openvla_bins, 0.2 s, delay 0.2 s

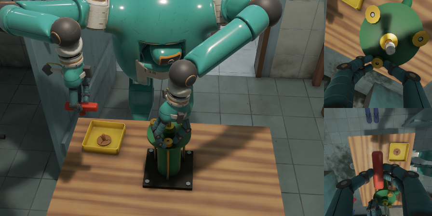R -229 -10 1123, 1 74 67, 7 -67 74, 15, tips 0 -16 143, 12 17 145, -12 17 145. L 21 93 1155, -14 77 63, 94 -10 32, 21, tips 0 20 145, 12 -19 147, -12 -18 147. Base. Camera 1049, -1 -74 -67

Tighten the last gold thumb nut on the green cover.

128 128 128 128 128 128 1 128 128 128 128 128 128 128 128 128 128 129 128 130 195 189 2 128 124 125 128 133 125 128 133 125 128 128 128
